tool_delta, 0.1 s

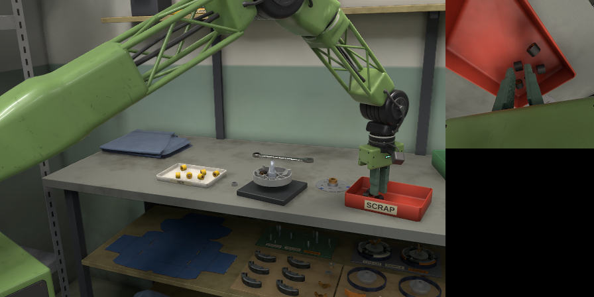R 394 488 1102, 0 100 0, -90 0 -43, 19. Base. Camera 511, -1 30 96, 100 4 0

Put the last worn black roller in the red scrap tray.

R480518478500500495500 B500500500
